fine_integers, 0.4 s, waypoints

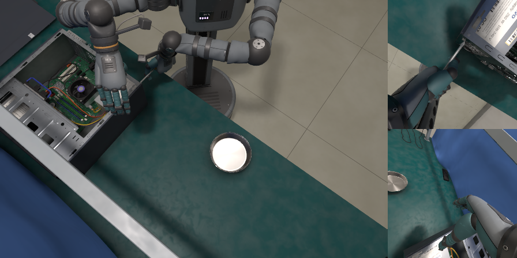R 403 -304 308, 0 0 -100, 100 0 0, 96, tips 15 -12 123, 21 106 124, 4 106 125, -13 107 122, -28 104 102. L 161 -235 115, -73 -45 -52, -50 -18 85, 0, tips 65 -89 59, 19 -42 64, 4 -40 65, -7 -33 65, -14 -30 61. Camera 807 -176 1034, -35 7 -93, 13 99 2
40300,-30422,30807,-22190,-22198,14,9600,1493,-1202,12307,2112,10564,12424,394,10633,12533,-1255,10668,12163,-2815,10435,10223,16122,-23515,11548,18333,-11599,-5344,0,6508,-8903,5908,1950,-4187,6360,390,-3988,6518,-710,-3330,6484,-1376,-3042,6055

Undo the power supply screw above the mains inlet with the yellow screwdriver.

40190,-30461,30805,-22185,-22188,5,9600,1492,-1200,12307,2112,10562,12425,393,10631,12533,-1256,10666,12164,-2816,10434,10224,16351,-23834,11532,18325,-11594,-5355,0,6189,-9342,5535,2158,-4179,6352,606,-4011,6338,-969,-3547,6030,-1085,-2994,6033
